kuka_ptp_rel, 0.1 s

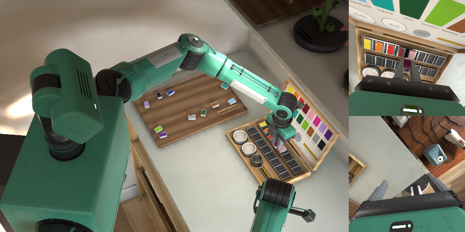R joints 62 9 -72 92 -117 103 -105, 541 51 237, 0 0 -100, 0 -100 0, 110. L joints 54 58 -77 74 77 -67 53, 595 502 62, 0 -1 -100, 60 -80 1, 18. Torso joints 843. Camera 400 -592 1509, -11 63 -77, 99 12 -4

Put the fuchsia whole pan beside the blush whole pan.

R: PTP_REL {A1 0.00, A2 -0.02, A3 -0.01, A4 0.04, A5 -0.01, A6 0.03, A7 0.06}
L: PTP_REL {A1 0.39, A2 -1.85, A3 0.08, A4 -2.06, A5 -0.24, A6 -0.23, A7 -1.58}
L: GRIP(0.0)
